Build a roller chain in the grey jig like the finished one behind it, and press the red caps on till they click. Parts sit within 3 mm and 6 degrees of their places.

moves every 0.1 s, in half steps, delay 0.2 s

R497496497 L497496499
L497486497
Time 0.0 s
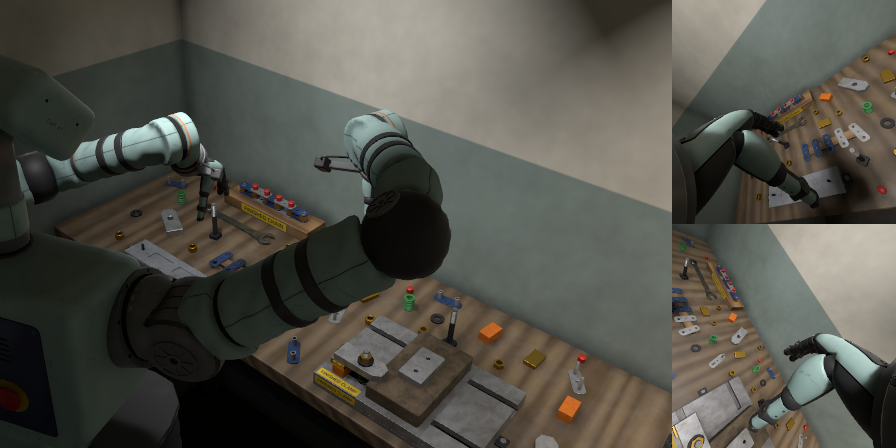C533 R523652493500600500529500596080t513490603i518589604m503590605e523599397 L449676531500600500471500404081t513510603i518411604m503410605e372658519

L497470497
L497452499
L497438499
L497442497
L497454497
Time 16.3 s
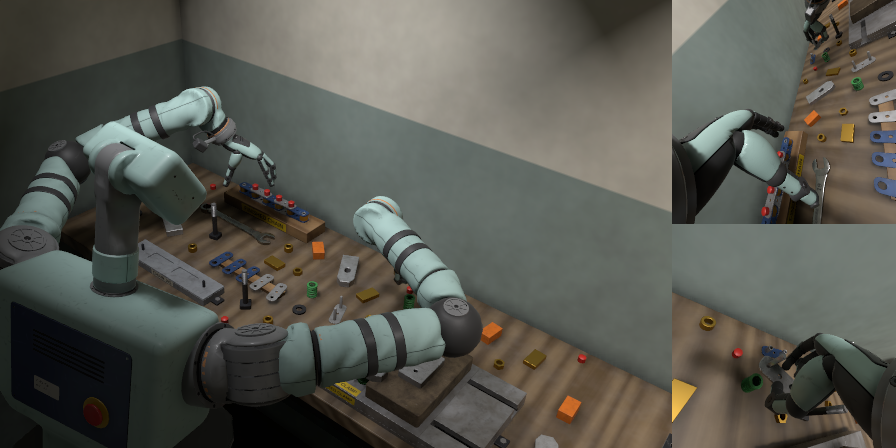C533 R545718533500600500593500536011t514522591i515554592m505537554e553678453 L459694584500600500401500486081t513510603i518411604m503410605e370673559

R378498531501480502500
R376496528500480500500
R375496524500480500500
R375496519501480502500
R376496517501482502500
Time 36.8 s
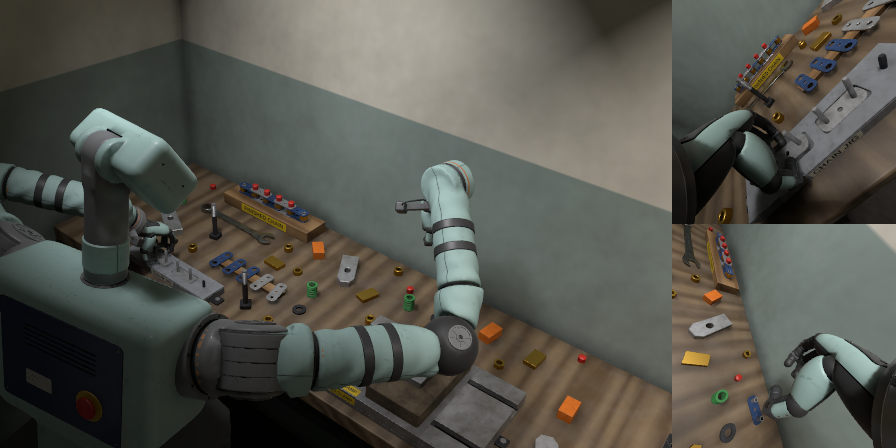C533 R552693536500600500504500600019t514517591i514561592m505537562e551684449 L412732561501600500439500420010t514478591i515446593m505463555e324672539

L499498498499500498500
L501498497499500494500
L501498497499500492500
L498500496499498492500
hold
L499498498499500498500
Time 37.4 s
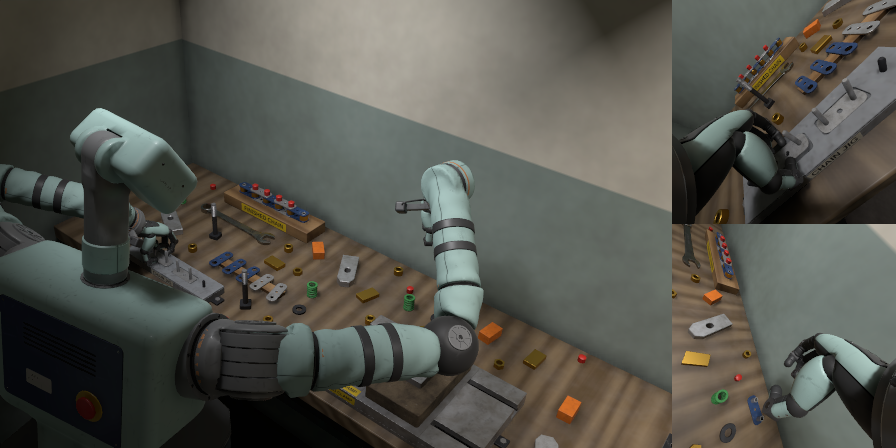C533 R552693536500600500504500600019t514517591i514561592m505537562e551684449 L413732560505600499440502420010t514478591i515446593m505463555e323672538

L499500498
Lt500498499i500504498
L499500498t500499500i500501500
Lt500501500i500499500
Lt500502500i500498500
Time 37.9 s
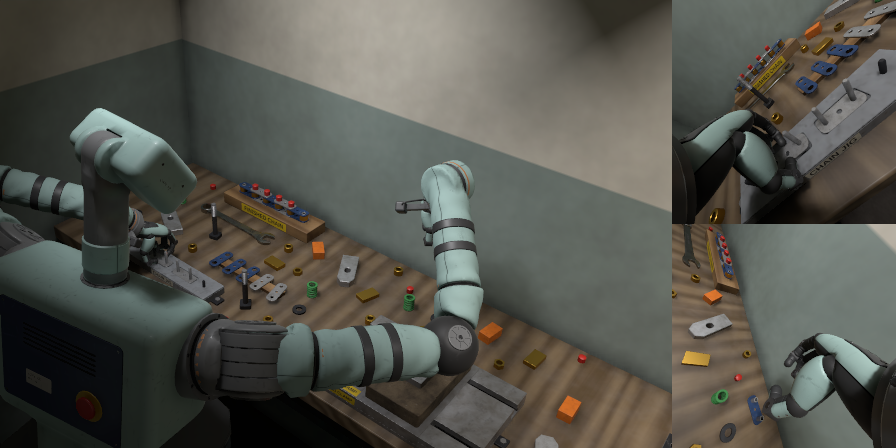C533 R552693536500600500504500600019t514517591i514561592m505537562e551684449 L412732560506600498440502420010t515478591i515446593m505463555e322672537

Lt500503500i500497500
Lt500503500i500496500
Lt500504500i500496500
Lt499504500i499496500
L497496499t499504500i499495500
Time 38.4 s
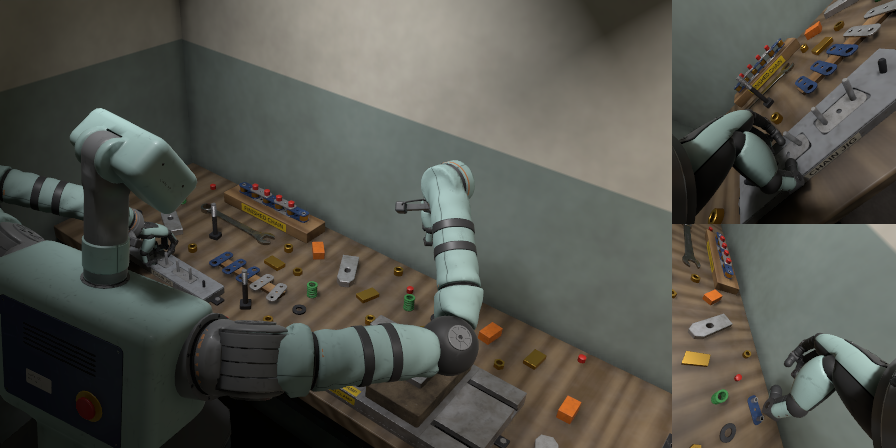C533 R552693537500600500504500600019t514517591i514561592m505537562e551684449 L413733560506600498440502420014t514480591i515443592m505463555e323673538

L499490498t499504500i499494500m500500504
L499482498t500501500i500497500m500500505
L497470499t500498500i500500499m500500505
L497460499i500502499m500500504
L492456501m500500503
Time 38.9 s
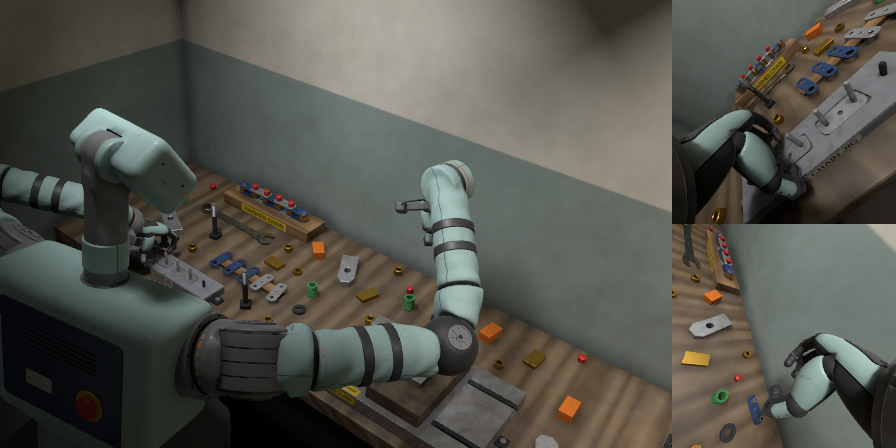C533 R552693537500600500504500600019t514517591i514561592m505537562e551684449 L412730560506600498440502420022t514485591i514437592m505464558e322670537

L486460502
L489476500
hold
hold
hold
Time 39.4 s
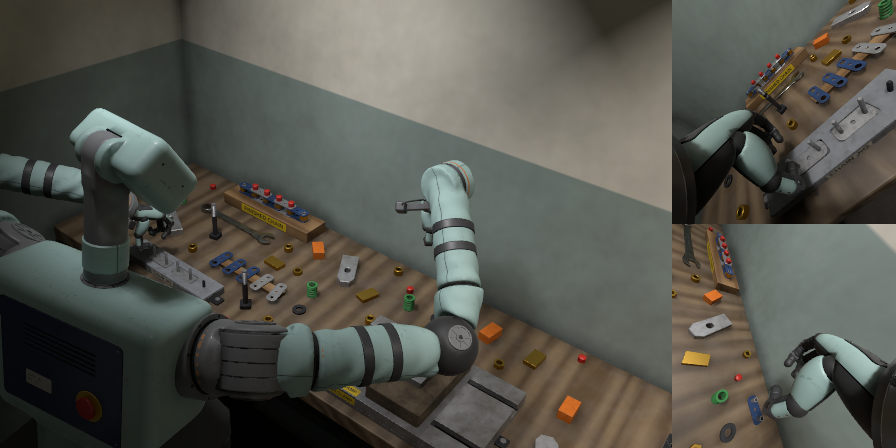C533 R552693536500600500504500600019t514517591i514561592m505537562e551684449 L410722561506600498440502420019t514483591i514438591m505464562e320665534

L499496498
L499492498
L501472497500502500500
L509448496500506500500t500502500i500498500
L536436488502512499500
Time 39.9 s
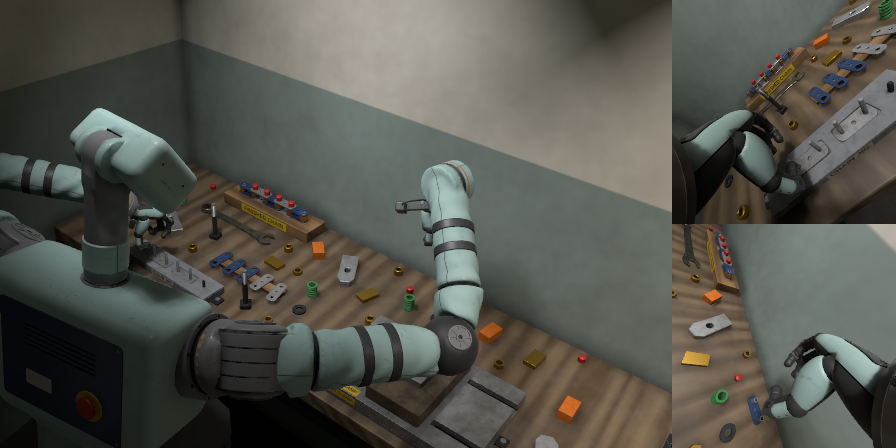C533 R552693537500600500504500600019t514517591i514561592m505537562e551684449 L410721561506600498440502420019t514483591i514438591m505464562e320664534

L565436479503516501500
L592460469501520502500
L607486460501524502500
L610496452503528501500
L607496445503528501500
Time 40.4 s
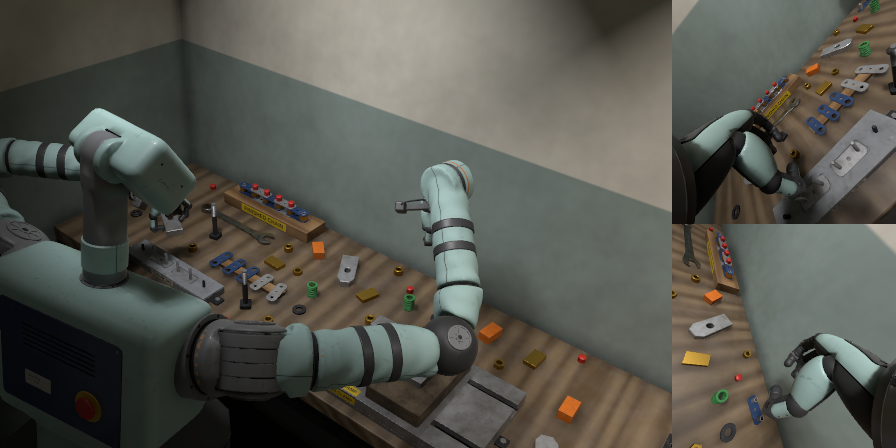C533 R552693536500600500504500600019t514517591i514561592m505537562e551684449 L427708556505600498429502430022t514484591i514436591m505464562e337668547

L601496437502530499500
L598498431502532499500
L594498427503532501500
L590498422502532499500
L585498417500532500500
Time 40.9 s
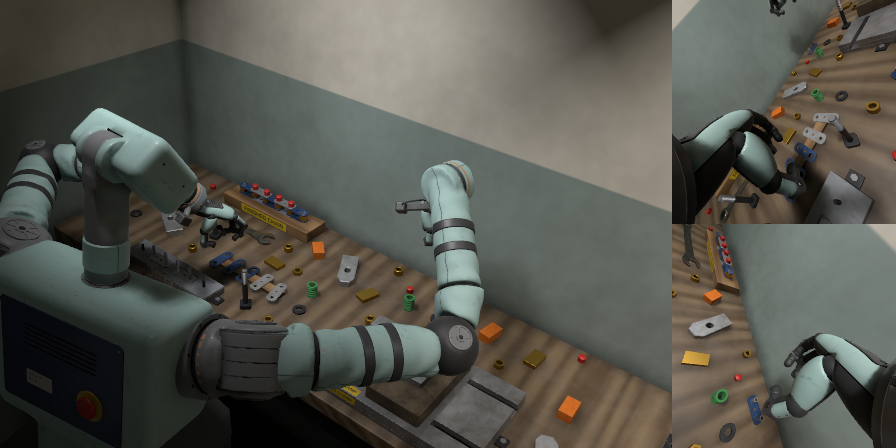C533 R552693536500600500504500600019t514517591i514561592m505537562e552684449 L454708541503600499413502450022t514484591i514436591m505464562e362672557

L581498413500530500500
L575498409500530500500
L570500407500528500500
L563516407500526500500
L554536416500524500500
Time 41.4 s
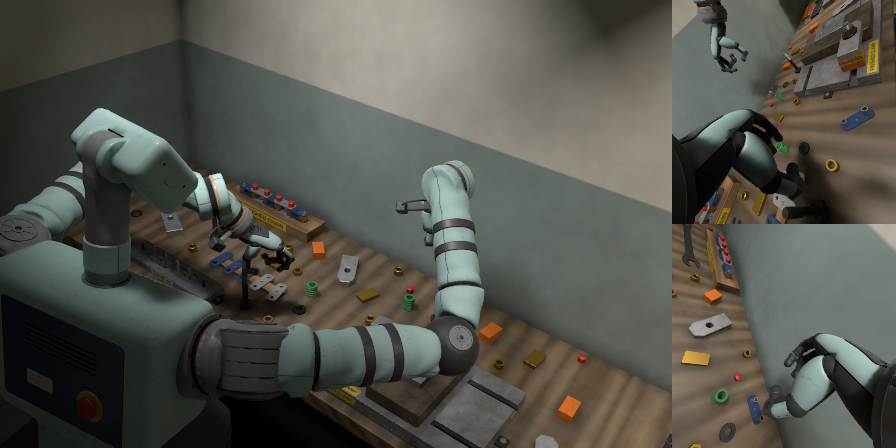C533 R553693536500600500504500600019t514517591i514561592m505537562e552684449 L479708515500600500402500481022t514484591i514436591m505464562e399673553

L535560442499520498500
L516576468499514498500
L505564487499508498500e502566490
L499542498
L497520499
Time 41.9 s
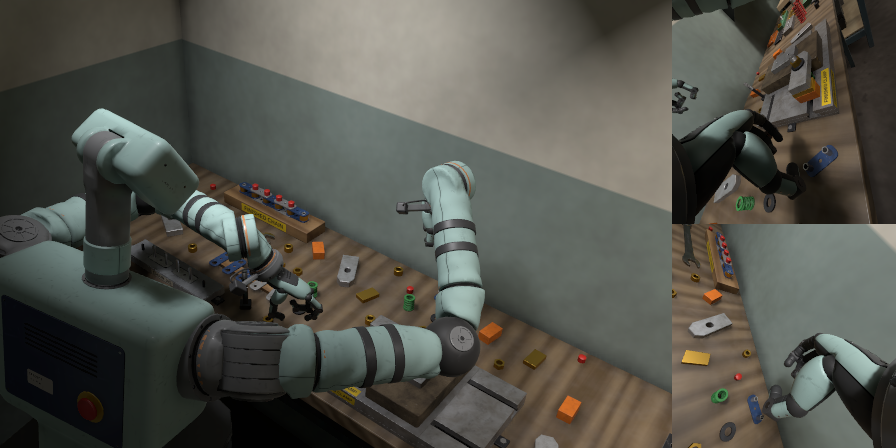C533 R553693536500600500504500600019t514517591i514561592m505537562e551684449 L490723498499600501400499499022t514484591i514436591m505464562e411686547

hold
L497498499
hold
hold
hold
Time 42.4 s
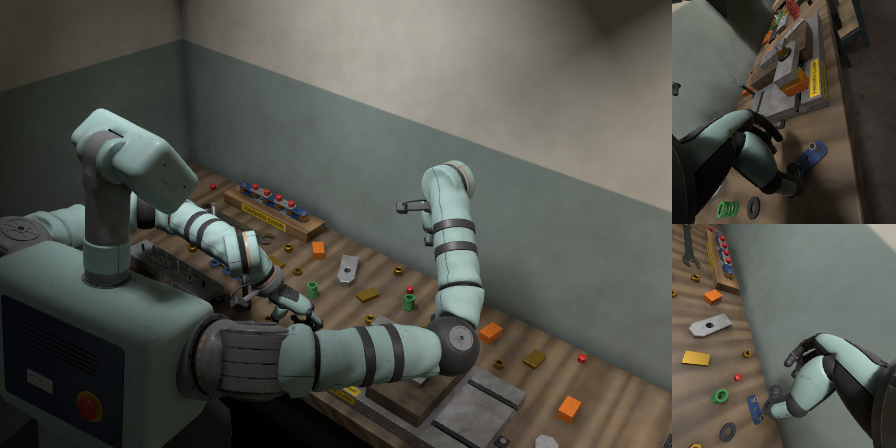C533 R553693536500600500504500600019t514517591i514561592m505537562e552684449 L491727498500600500400500500022t514484591i514436591m505464562e411688547

L498518495
L498538490t500498500i500502500
L497538493
L496534495
L497524497499498498500t500498500i500501500
L497512499t500496499i500503499m500500498
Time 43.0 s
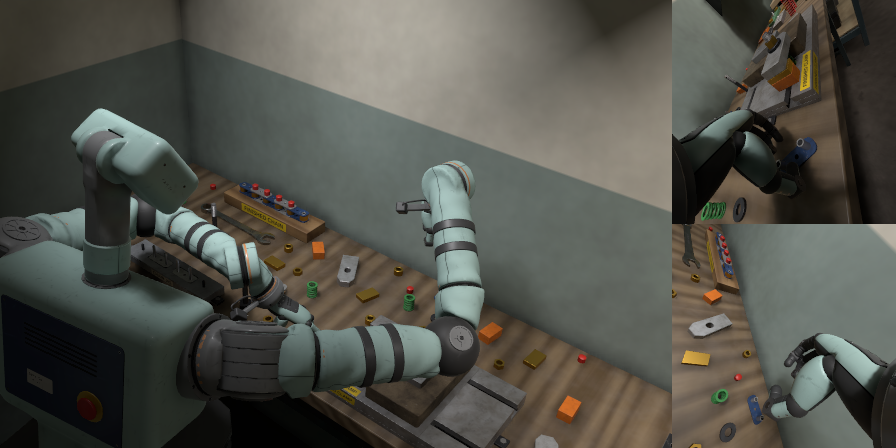C533 R553693536500600500504500600019t514517591i514561592m505537562e551684449 L490735497500600500400500500020t514483591i514438591m505464562e410695545

L497504499500500500500t500500499i500501500m500500501
Lt500501500m500500501
Li500499501
Lt500499500i500502501
Lt501496500i501504501
Lt501495500
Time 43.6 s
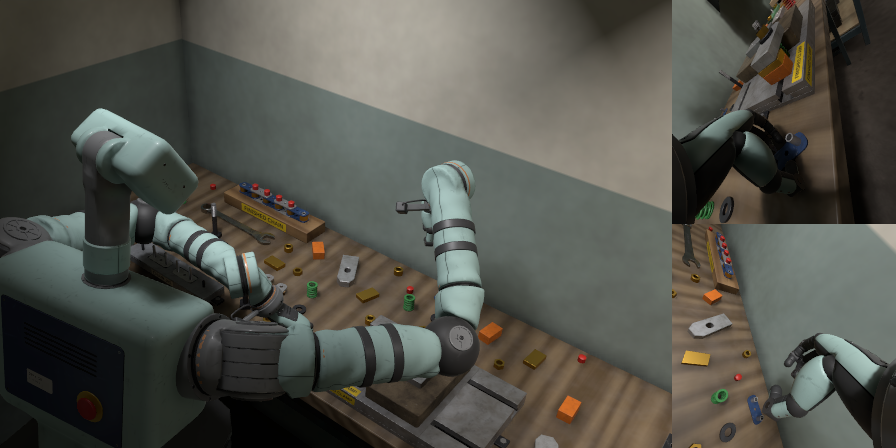C533 R553693536500600500504500600019t514517591i514561592m505537562e551684449 L490738497500600500400500499018t514482590i514440591m505464563e410696545

Li501504500
Li500504500
Lt500498500i500504500
Lt500502500i499500500
Lt500500499i500502499m500500499
Lt500498499m500500497
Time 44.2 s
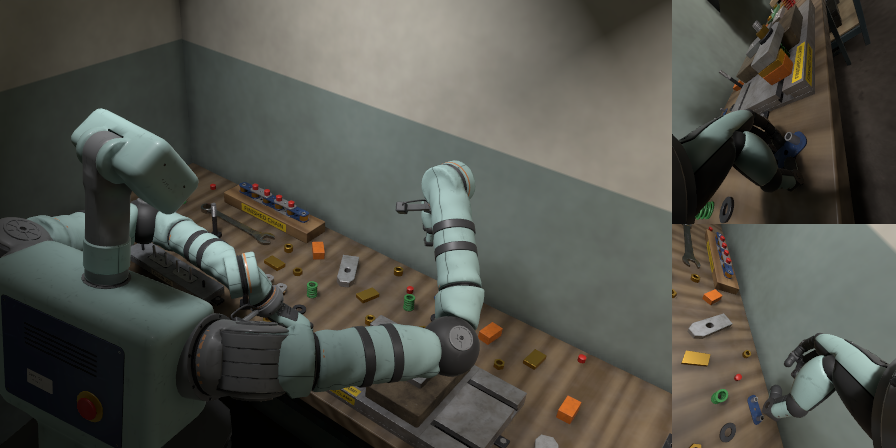C533 R553693536500600500504500600019t514517591i514561592m505537562e551684449 L490737497500600500400500499011t514478591i515445591m505464563e410696545

Lt500496499i500503499
Lm500500497
Lm500500497
Li500504499
L497494499m500500497
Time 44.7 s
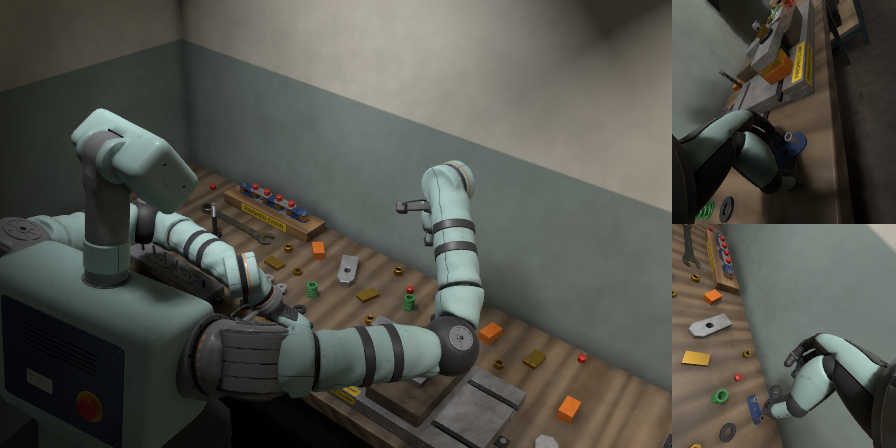C533 R553693536500600500504500600019t514517591i514561592m505537562e551684449 L490738497500600500400500499011t514477590i515445591m505464559e410696545

L497470499500498500500
L496440500500496500500
L491408504500490500500m500499498
L482390513500484500500
L457402531500480500500
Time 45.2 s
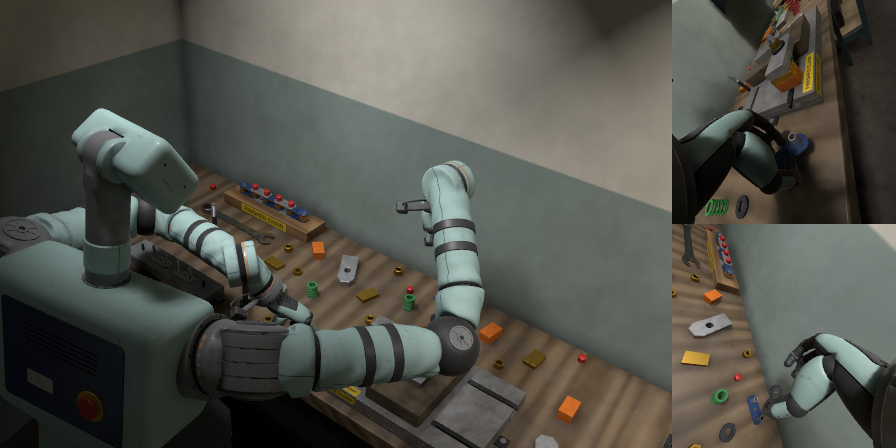C533 R553693536500600500504500600019t514517591i514561592m505537562e552684449 L490726498500600500400500495011t514477591i515445591m505463556e411687547

L433426550500476500500
L412456567500472500500
L401484576501470502500
L398498579499468503500e384492526
L397498578499466503500e379498518
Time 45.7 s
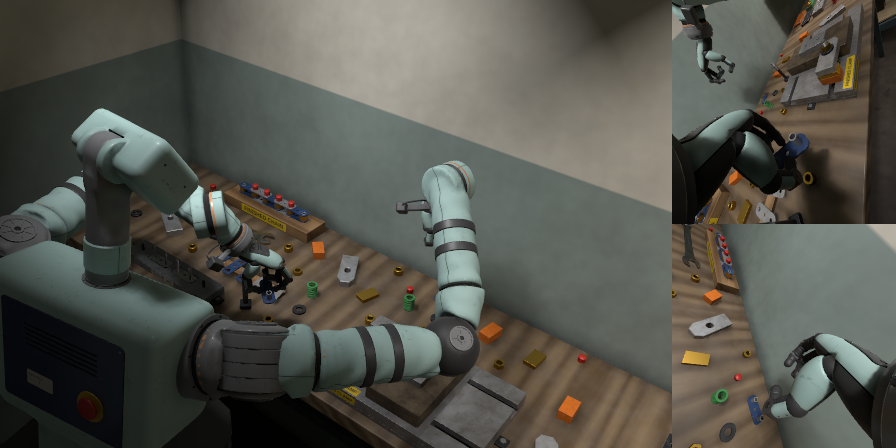C533 R553693536500600500504500600019t514517591i514561592m505537562e551684449 L474709510501600500403501474011t514477591i515445591m505462554e399672554

L397500578501466502500e375492504
L398498579501468502500e369488492
L397498578501468502500
L397500578501468502500
L398502579501472502500
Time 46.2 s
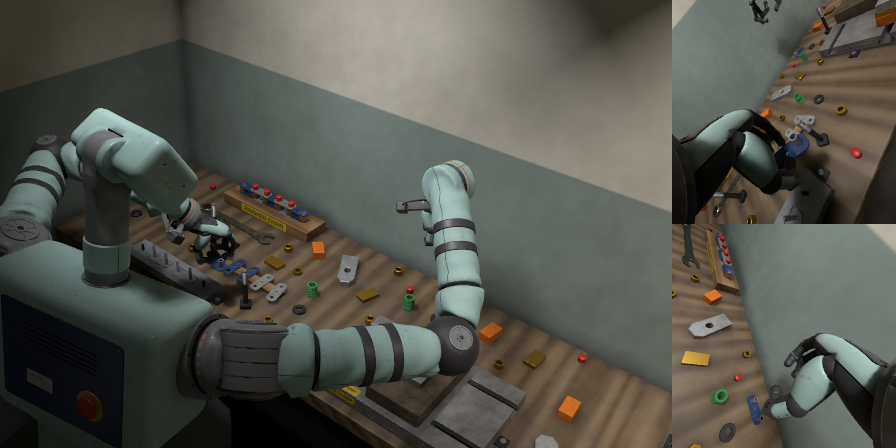C533 R553693536500600500504500600019t514517591i514561592m505537562e552684449 L444709535501600500417500444011t514477591i515445591m505462554e357669555

L401510576501474502500
L422538560501478502500
L446562540500482500500
L472560521500490500500
L492544506501496502500
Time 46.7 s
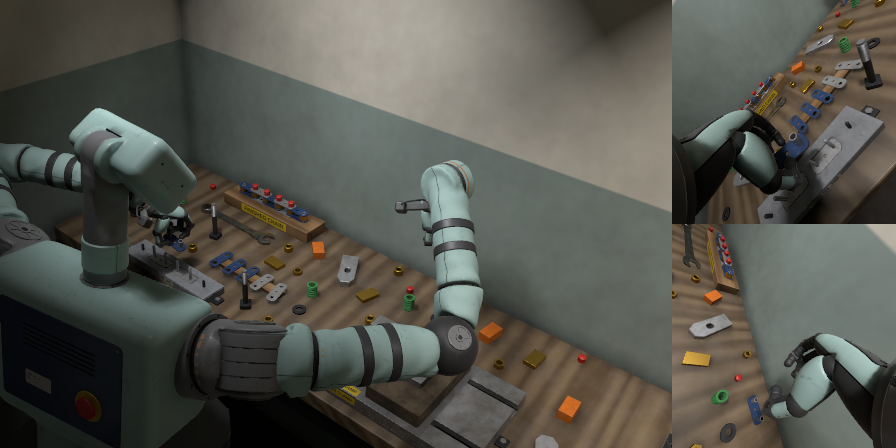C533 R552693536500600500504500600019t514517591i514561592m505537562e551684449 L421718553501600500432500426011t514477591i515445591m505462554e330668544

L499522498
L498504496
hold
L499496498
hold
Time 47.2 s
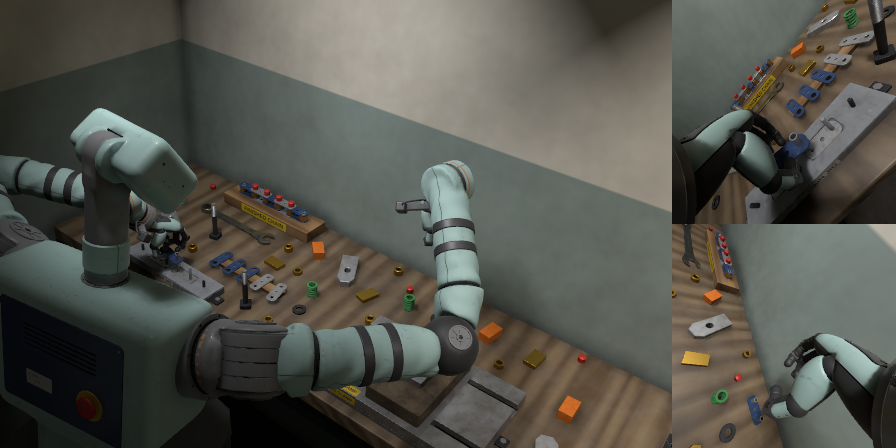C533 R552693536500600500504500600019t514517591i514561592m505537562e551684449 L420724554500600500434500425011t514477591i515445591m505462554e330672543

hold
L502498499
hold
hold
L499498498
hold
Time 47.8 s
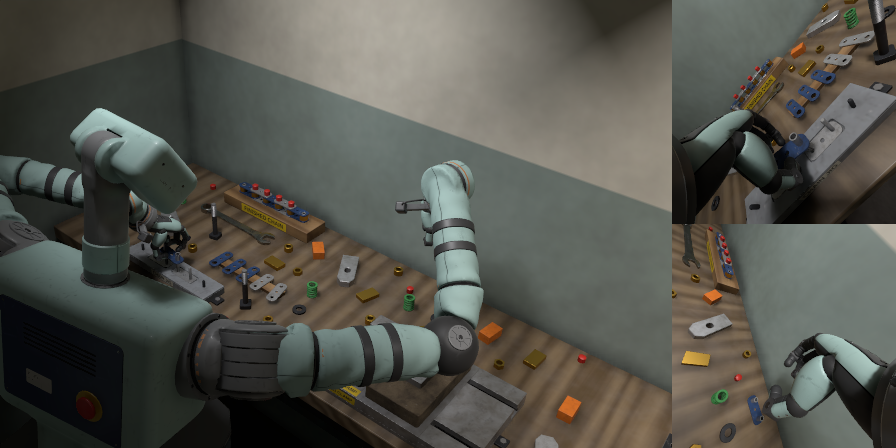C533 R552693536500600500504500600019t514517591i514561592m505537562e551684449 L420724554500600500434500425011t514477591i515445591m505462554e330672544

hold
L499496498498500495500
L497498499494500492500
L496498500491500491500
L497498499493500490500
L497498499493500490500
L497498499494500492500
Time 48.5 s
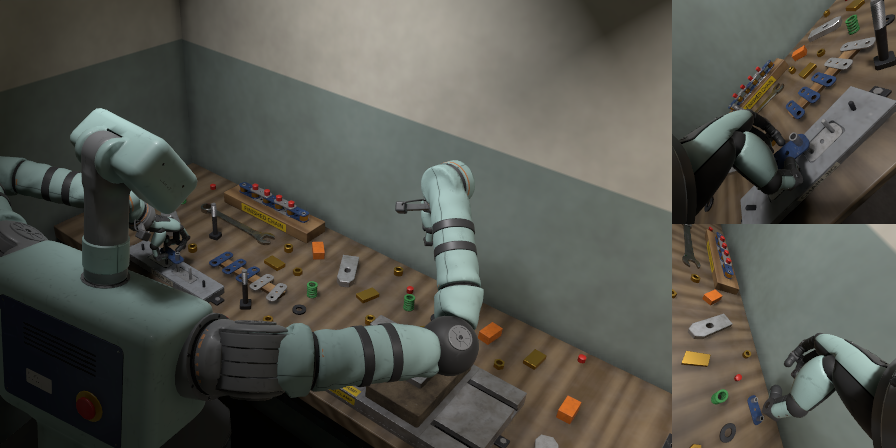C533 R552693536500600500504500600019t514517591i514561592m505537562e551684449 L420724554506600495434500425011t514477591i515445591m505462554e327671541

L499500498496500495500
L499502498
L499502498
L499502498
hold
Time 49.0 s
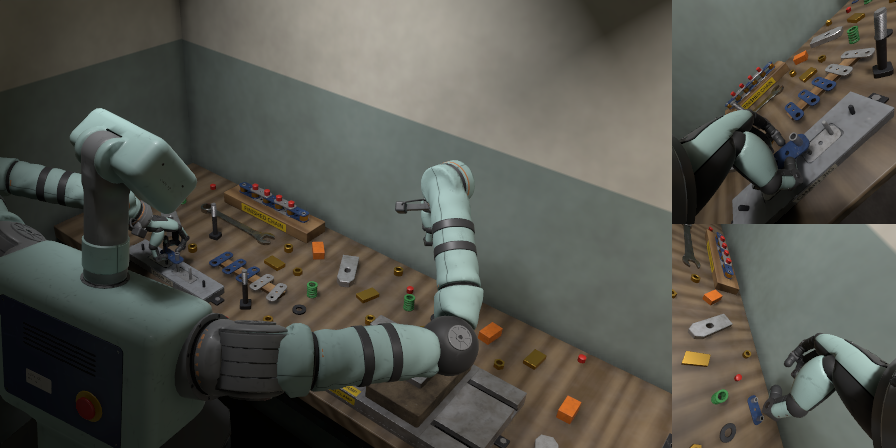C533 R552693536500600500504500600019t514517591i514561592m505537562e551684449 L420725554511599491434500425011t514477591i515445591m505462554e326671540

hold
L499498498
hold
L499498498
L499506498
L499514498
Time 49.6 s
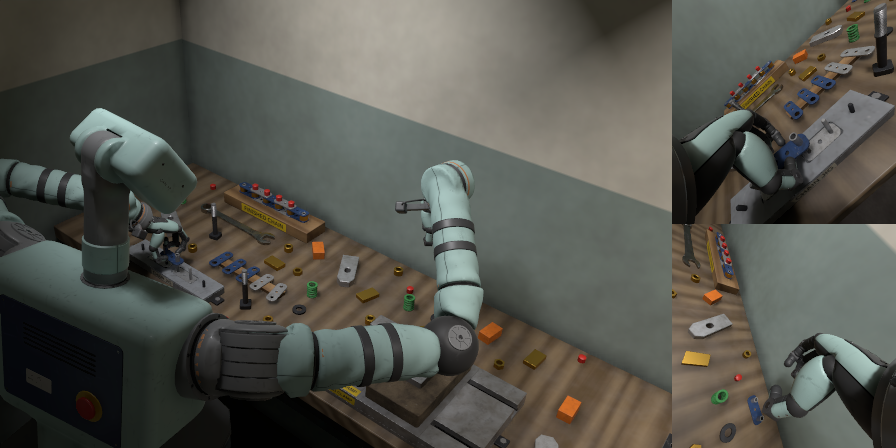C533 R552693536500600500504500600019t514517591i514561592m505537562e551684449 L420726554511599491434500425011t514477591i515445591m505462554e326672540

L499520498
L499520498
L499516498
L499510498t500498499i501503499
L499504498t500499500i500501500
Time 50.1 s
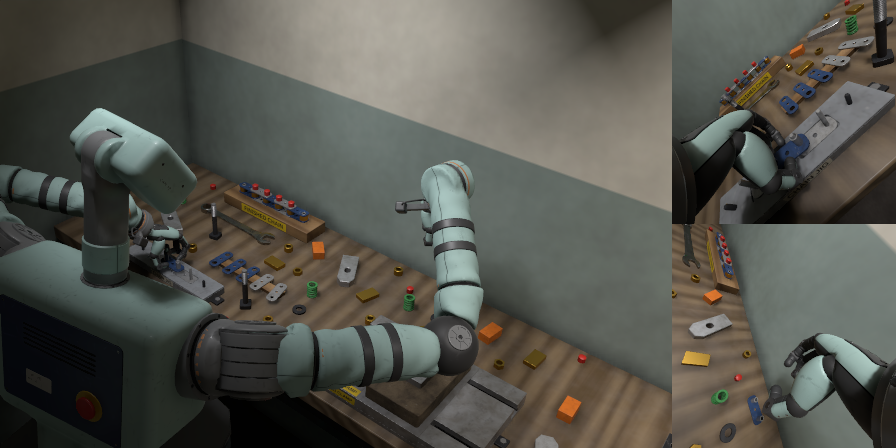C533 R552693537500600500504500600019t514517591i514561592m505537562e551684449 L420731554511599491434500425011t514477591i515445591m505462554e326675541

Lt500501500i500499500
Lt500502500i500498500
Lt500503500i500497500
hold
hold
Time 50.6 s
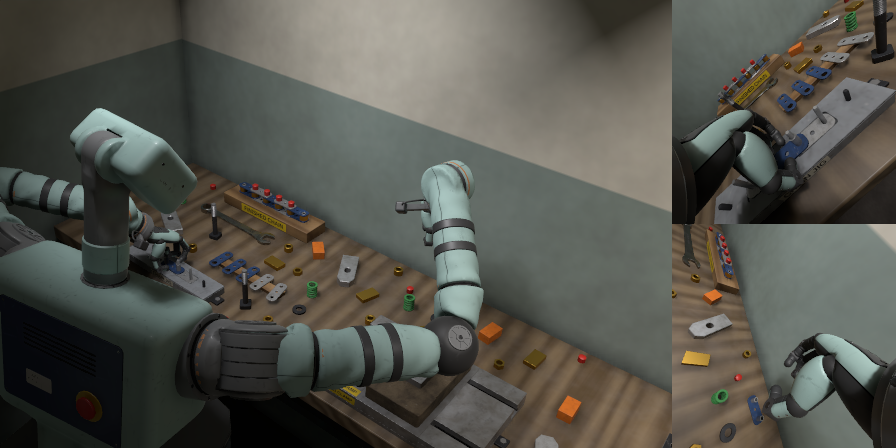C533 R552693537500600500504500600019t514517591i514561592m505537562e551684449 L420732554510599491434500425013t514479591i515444591m505462554e326676541

hold
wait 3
Re505480491
Re509460481
Re507458481
Lm500500501
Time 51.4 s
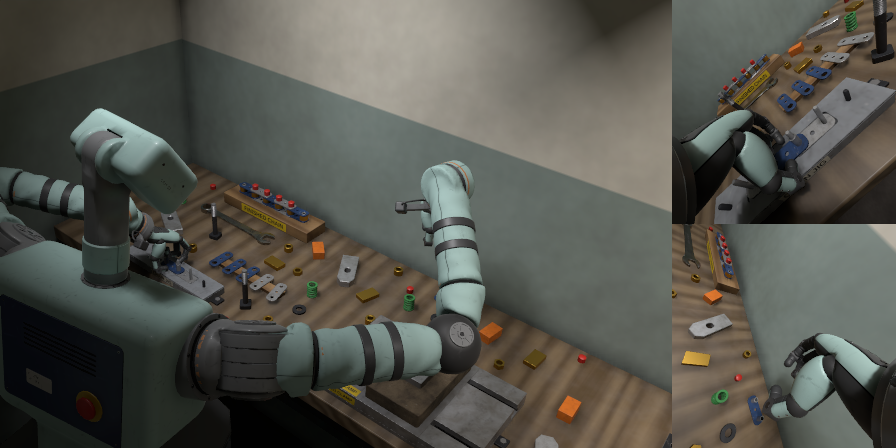C533 R552693537501600500504500600019t514517591i514561592m505537562e553679446 L420732554510599491434500425016t514480591i515442591m505462554e326676541

hold
hold
R521504502500506500500t500498500i500502500 L499474498
R546512505500514500500 L499446498
R565530508503526501500 L500420500502506499500i500499500m500501502
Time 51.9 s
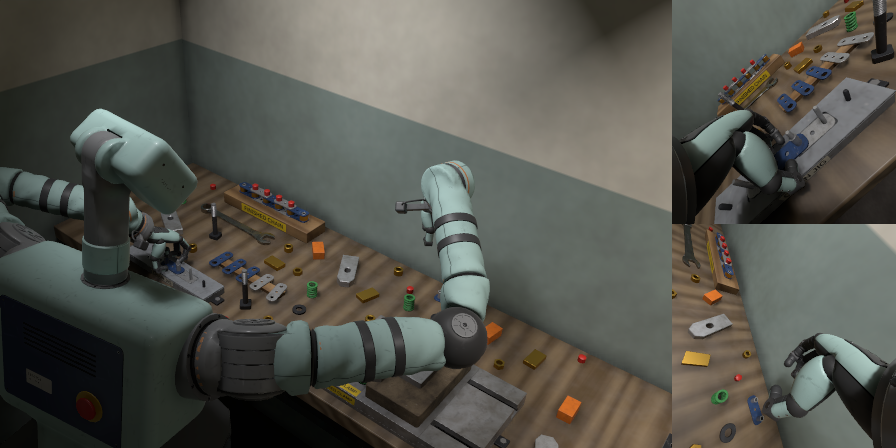C533 R553693537500600500504500600019t514517591i514561592m505537562e553676445 L420732554510599491434500425016t514480591i515442591m505462555e326676541

R572550509502538499500 L500402504503518501500m500501504
R553576506500546500500 L503402521506534504500m500500505
R530596504500548500500 L507414539511548504500m500500505
R514596502500542500500 L508442562511554504500
R504584500502532499500 L510472579509556505500
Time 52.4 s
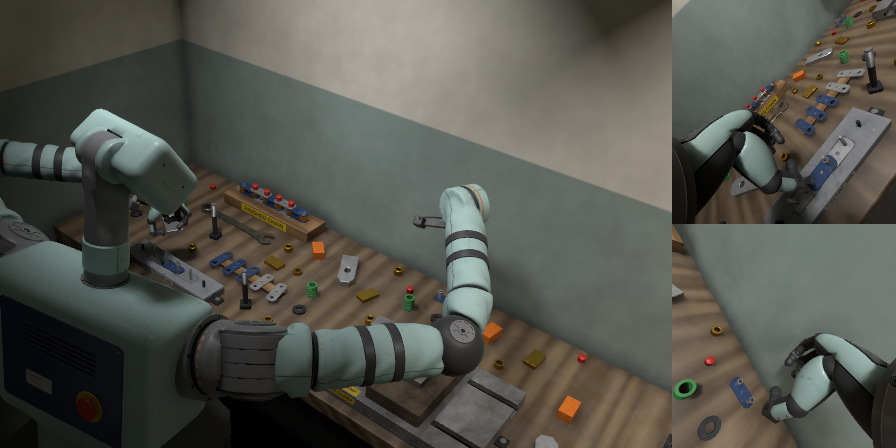C533 R570711539499600500540500592021t514516591i514563592m505537562e552683445 L421707559506600494418502443016t514480591i515441592m505463560e325663539

R500562500501518497500 L511492583509550505500m500500501
R497540499499508498500 L511500576509542505500
R497518499 L508504556506528504500
L505506535503516503500
L500502515503508501500
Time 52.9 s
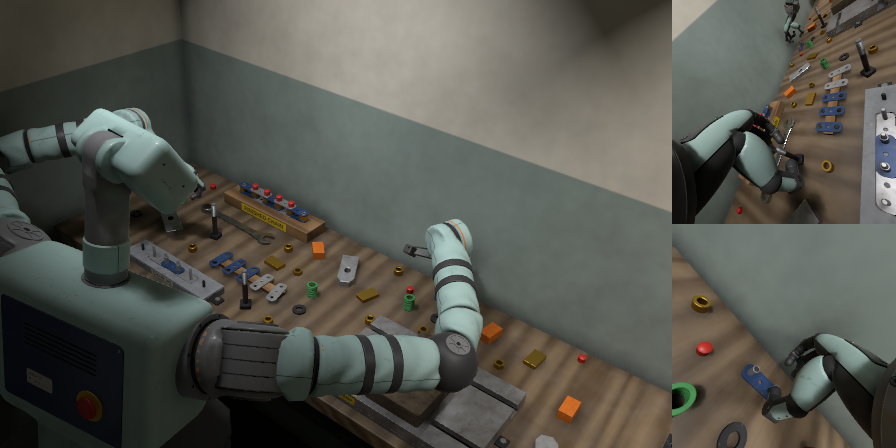C533 R570727539500600500555500584021t514516591i514563592m505537562e552689445 L424704579501600499402501481016t514480591i515441592m505463562e333669546

hold
hold
hold
hold
hold
L499498498
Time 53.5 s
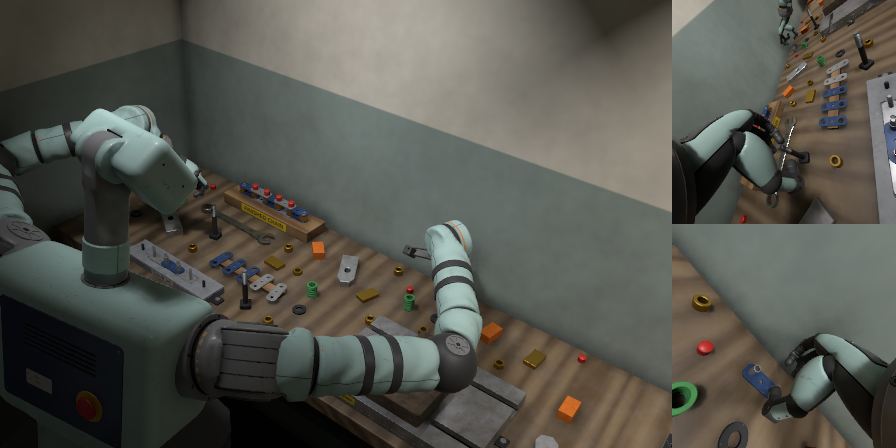C533 R570727539500600500555500584021t514516591i514563592m505537562e552690445 L425705582500600500401500486016t514480591i515441592m505463562e337671548

R501496497
hold
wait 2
R493518499
R488536499t500501499i500499499
R493540499t500503499i500497499m500500499
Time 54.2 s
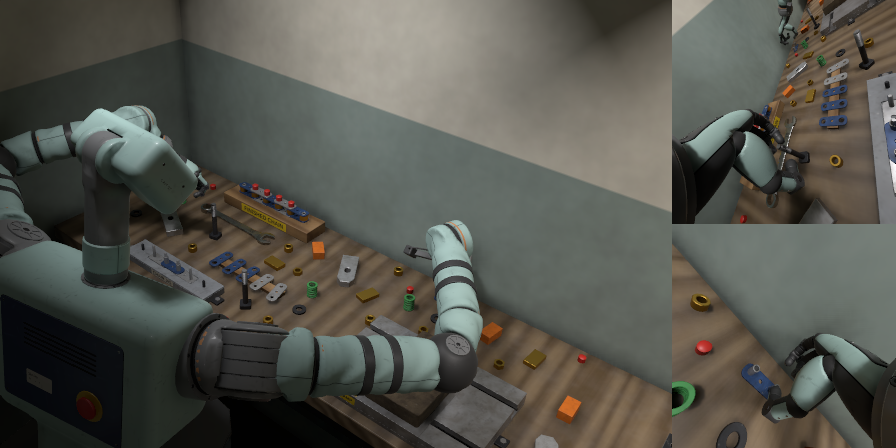C533 R571727539500600500555500584021t514516591i514563592m505537562e552690445 L425705582500600500401500486016t514480591i515441592m505463562e337671548

R496534500t500502500i500498500m499500500
R497524499t500502500i500498500m500500499
R499512498t500500501i500500501m500500501
hold
R498500496t500499500i500501500
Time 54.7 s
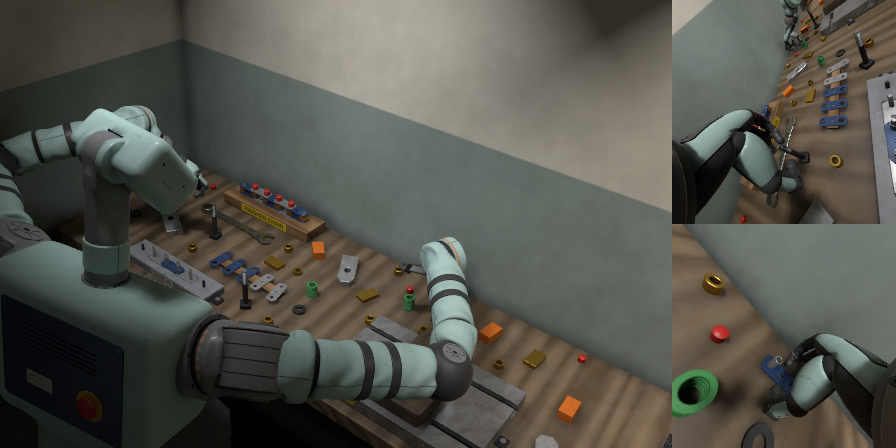C533 R569737540500600500555500584018t514518591i514561591m505537562e550695445 L425705582500600500401500486016t514480591i515441592m505463562e337671548

Rt500502500i500497500
Rt500505499i500495500
hold
Ri501495501
Ri501496500
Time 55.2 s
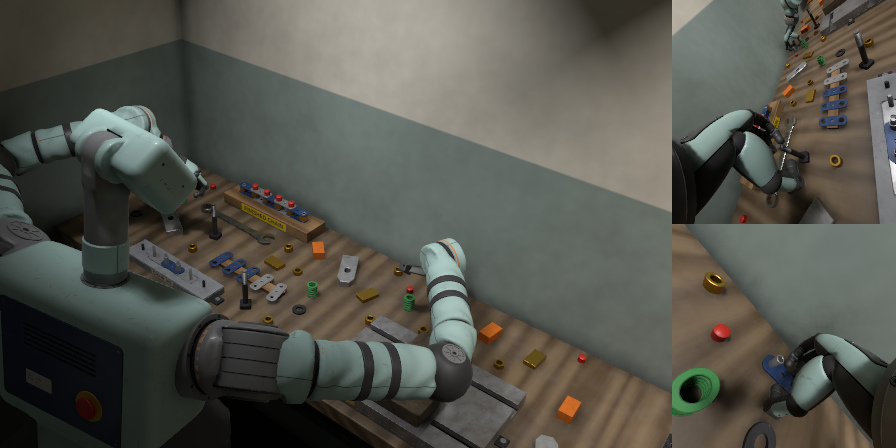C533 R569737540500600500555500584015t514520590i514558591m505537563e550695445 L424705582500600500401500486016t514480591i515441592m505463562e337671548

Ri500496500
Rt500498500i499500500
Rt500500499i500498499m500500498
Rt501502499i501497499m500500497
Rt501503499
Rm500500497
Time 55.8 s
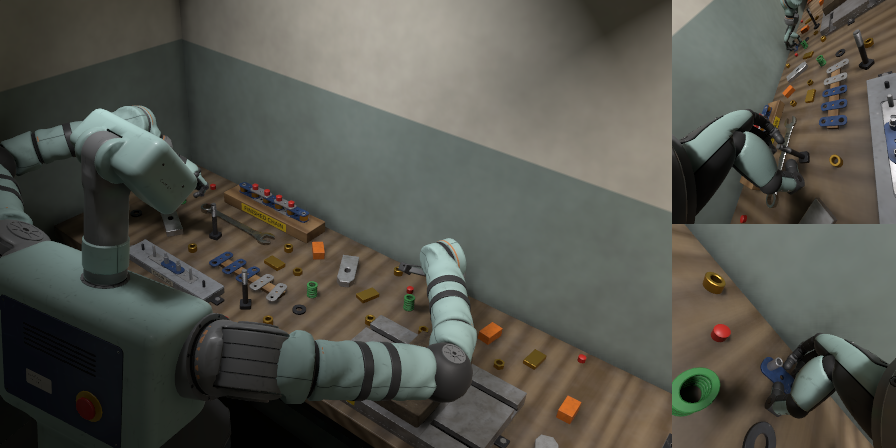C533 R569738540500600500555500584011t514521590i515555591m505537562e550695445 L425705582500600500401500486016t514480591i515441592m505463562e337671548

Rm500500497
Ri500496499
R499494498m500500497
R499470498
R497440499e505468506
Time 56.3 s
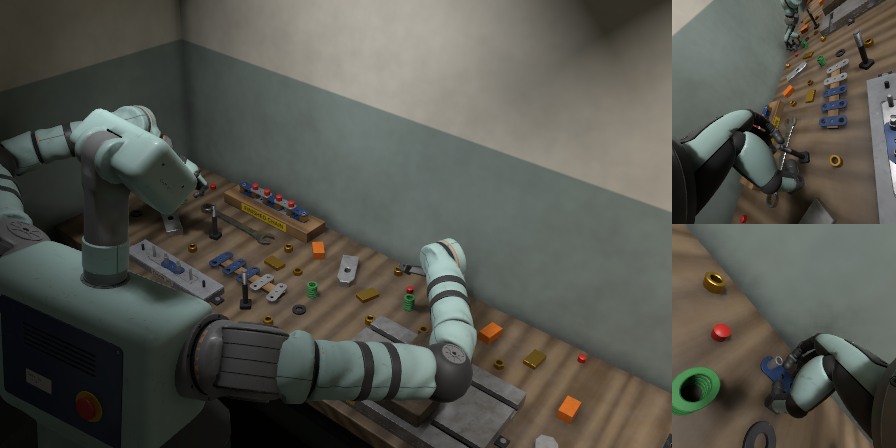C533 R569737540500600500555500584010t515523590i515555591m505537558e550695445 L424705582500600500401500486016t514480591i515441592m505463562e337671548

R490408498t499502499m500500498
R477388497500502500500
R446398498
R416424499500502500500
R390458499
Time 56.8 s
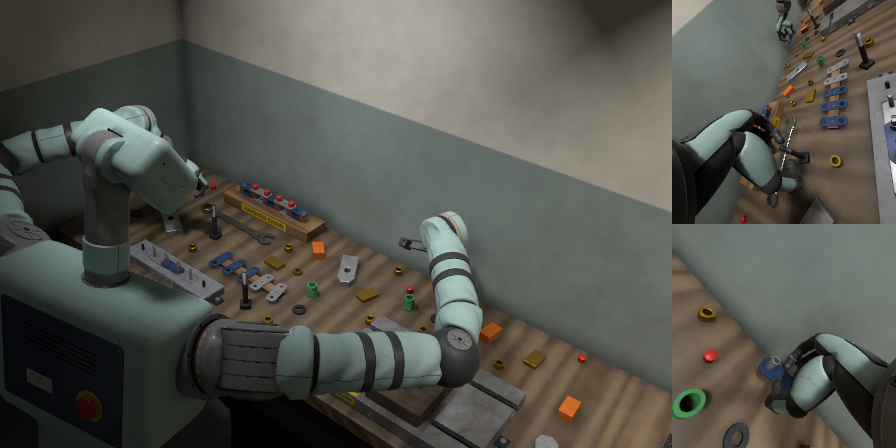C533 R565717540500600500555500583010t514523590i514555592m505537555e552683446 L425705582500600500401500486016t514480591i515441592m505463562e337671548

R377486499
R370498500498502501500
R370498500
R370498500501502502500
R370498500501502502500
